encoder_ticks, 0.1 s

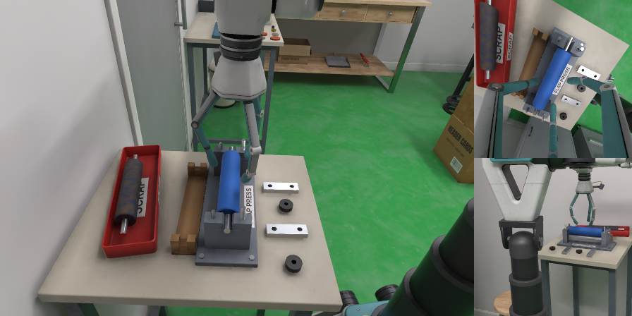R joints 81 45 -92 121 80 -86 -90, 498 -137 123, 1 0 -100, -97 24 -1, 68, tips 0 -39 199, 36 21 199, -35 21 199. Torso joints 451. Camera 569 295 468, -14 -79 -60, -99 14 3
2972,2565,1005,3424,2955,1066,1025,68,0,-39,199,36,21,199,-35,21,199,451

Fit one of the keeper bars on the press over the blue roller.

2982,2543,1010,3513,2963,1042,1231,65,0,-39,199,34,20,199,-34,20,199,451
